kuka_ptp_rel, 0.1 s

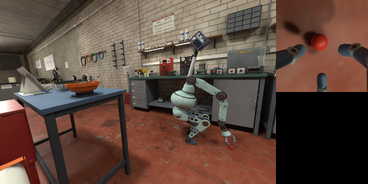R joints 3 101 68 -1 -26 53, 429 -29 87, 39 -2 -92, 52 -82 24, 59, tips 0 -37 146, 33 19 147, -33 19 147. Torso joints 13. Base. Camera 91 -1624 1008, -49 85 -18, 87 48 -7

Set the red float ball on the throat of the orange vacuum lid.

PTP_REL {A1 -0.20, A2 1.23, A3 -2.28, A4 0.27, A5 1.05, A6 -0.09}
GRIP(49.6)
